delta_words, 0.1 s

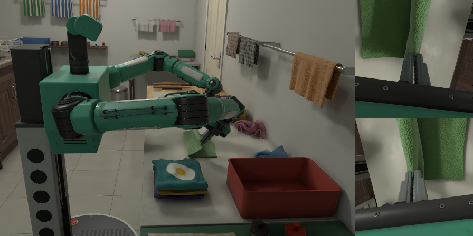R 133 532 1185, -51 82 26, 86 50 9, 4. L 111 530 1404, -44 83 -36, -86 -50 -8, 4. Base. Camera 610, 1 34 94, 100 -3 0

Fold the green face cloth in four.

R right 21 down 21 away 2 tipnear 1 tipleft 4 open 1 L right 21 down 21 away 2 tipleft 4 B500500500
